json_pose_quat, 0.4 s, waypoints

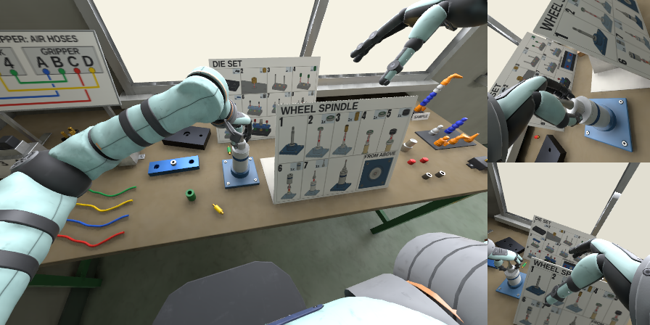R 379 -312 386, 12 46 -88, 97 -26 0, 81, tips 13 -10 103, 18 89 104, 3 90 105. L 470 -113 159, 0 2 -100, -60 80 1, 28, tips 13 -20 104, 20 -60 105, 6 -61 105. Base. Head -15 44. Camera 148 -23 492, 59 -19 -79, -26 -96 4
{"right": {"position": [0.379, -0.312, 0.386], "rotation": [0.148, -0.769, -0.592, -0.192], "gripper": 0.081, "thumb": [0.013, -0.010, 0.103], "index": [0.018, 0.089, 0.104], "middle": [0.003, 0.090, 0.105]}, "left": {"position": [0.470, -0.113, 0.159], "rotation": [0.002, -0.318, 0.948, 0.008], "gripper": 0.028, "thumb": [0.013, -0.020, 0.104], "index": [0.020, -0.060, 0.105], "middle": [0.006, -0.061, 0.105]}, "base": [0.000, 0.000, 0.000], "head": [-0.268, 0.764]}

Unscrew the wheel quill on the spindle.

{"right": {"position": [0.379, -0.313, 0.385]}, "left": {"position": [0.471, -0.115, 0.159], "rotation": [0.001, 0.123, 0.992, 0.003], "gripper": 0.031, "thumb": [0.013, -0.018, 0.105], "index": [0.020, -0.061, 0.105], "middle": [0.006, -0.061, 0.106]}, "head": [-0.251, 0.762]}
